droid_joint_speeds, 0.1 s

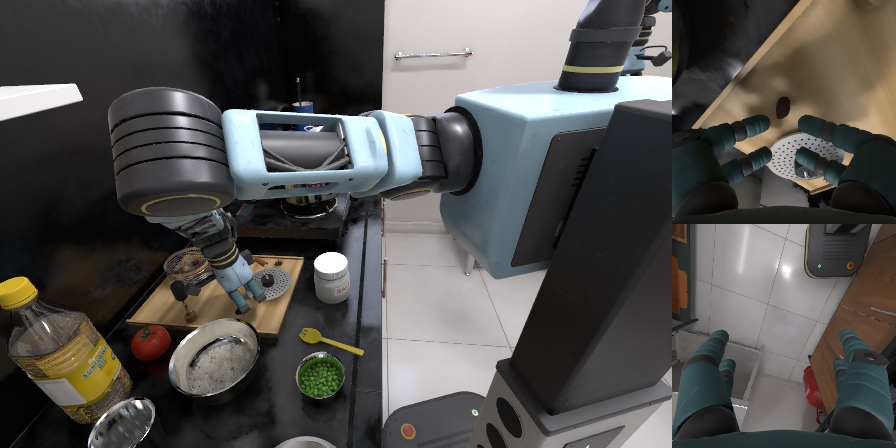R joints 24 126 -10 116 -53 91 105, 331 -402 337, 0 0 -100, 0 100 0, 112, tips 19 -66 131, 19 66 131, -19 66 131, -19 -66 131. L joints 52 118 -94 114 -77 46 14, 227 516 28, 7 -13 -99, 89 46 0, 23, tips 19 20 109, 19 -20 109, -19 -19 109, -19 19 109. Torso joints 733. Base. Camera -300 404 535, 83 -16 -54, -22 -97 -5

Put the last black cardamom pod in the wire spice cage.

[0.00, 0.00, 0.00, 0.00, 0.00, 0.00, 0.00, 0.00, 0.000, 0.000, 0.000, 0.000, 0.000, 0.000, 0.000, 0.000, 0.000, 0.000, 0.000, 0.000, 0.00, 0.00, 0.00, 0.00, -0.01, 0.00, 0.01, 0.79, 0.000, 0.000, 0.000, 0.000, 0.000, 0.000, 0.000, 0.000, 0.000, 0.000, 0.000, 0.000, 0.000, 0.000, 0.000, 0.00]
